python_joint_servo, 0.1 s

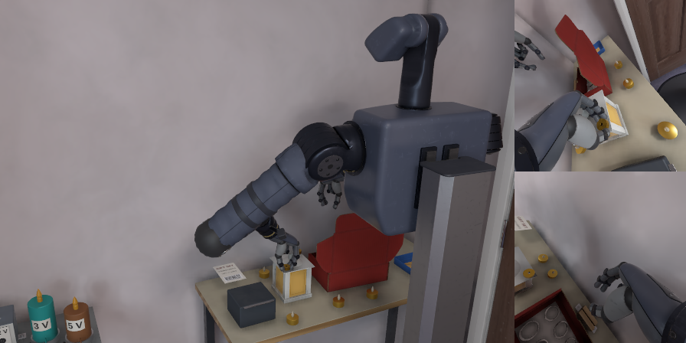R joints 72 38 -96 101 41 -52 56, 555 -85 1040, 0 0 -100, 91 42 0, 29, tips 15 25 125, 24 69 126, 6 69 125, -10 40 66, -22 39 60. L joints 22 45 -52 101 70 -52 -45, 407 144 916, 0 1 -100, -20 98 1, 16, tips 16 -31 124, 24 -61 126, 6 -62 125, -10 -40 58, -21 -40 53. Torso joints 900. Camera -878 737 1721, 88 -34 -33, -36 -93 0
right.servo_j([1.253, 0.655, -1.670, 1.768, 0.723, -0.900, 0.973])
right.gripper.move(0.029)
right.move_thumb(0.015, 0.025, 0.125)
right.move_index(0.024, 0.069, 0.126)
right.move_middle(0.006, 0.069, 0.125)
right.move_ring(-0.010, 0.040, 0.066)
right.move_little(-0.022, 0.039, 0.060)
left.servo_j([0.381, 0.785, -0.915, 1.758, 1.221, -0.911, -0.793])
left.gripper.move(0.016)
left.move_thumb(0.016, -0.031, 0.124)
left.move_index(0.024, -0.061, 0.126)
left.move_middle(0.006, -0.062, 0.125)
left.move_ring(-0.010, -0.040, 0.058)
left.move_little(-0.021, -0.040, 0.053)
torso.move(0.900)

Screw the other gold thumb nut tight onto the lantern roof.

right.servo_j([1.253, 0.656, -1.670, 1.765, 0.726, -0.897, 0.970])
right.move_little(-0.021, 0.039, 0.060)
left.servo_j([0.535, 0.713, -0.998, 1.586, 1.474, -1.152, -1.314])
left.gripper.move(0.001)
left.move_thumb(0.015, -0.047, 0.119)
left.move_index(0.022, -0.051, 0.122)
left.move_middle(0.006, -0.055, 0.122)
left.move_ring(-0.010, -0.041, 0.057)
left.move_little(-0.021, -0.041, 0.051)
